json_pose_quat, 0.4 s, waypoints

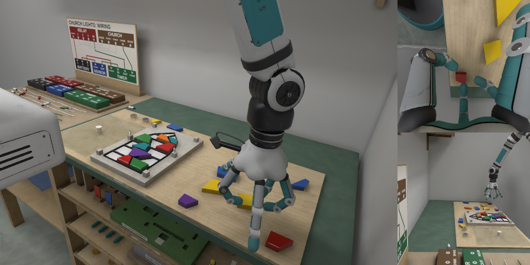R 422 -305 82, 0 1 -100, 66 -75 0, 44, tips 0 -30 132, 112 -37 130, 18 24 133, -17 24 133, -113 -36 129. Base. Camera 20 -423 438, 75 49 -44, 57 -82 5
{"arm": {"position": [0.422, -0.305, 0.082], "rotation": [0.003, -0.936, -0.351, -0.001], "gripper": 0.044, "thumb": [0.000, -0.030, 0.132], "index": [0.112, -0.037, 0.130], "middle": [0.018, 0.024, 0.133], "ring": [-0.017, 0.024, 0.133], "little": [-0.113, -0.036, 0.129]}, "base": [0.000, 0.000, 0.000]}

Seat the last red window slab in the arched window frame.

{"arm": {"position": [0.423, -0.371, 0.046], "rotation": [-0.003, -0.990, -0.143, 0.000], "thumb": [0.000, -0.030, 0.133], "index": [0.113, -0.037, 0.129], "middle": [0.018, 0.025, 0.133], "ring": [-0.018, 0.024, 0.133], "little": [-0.112, -0.036, 0.129]}}
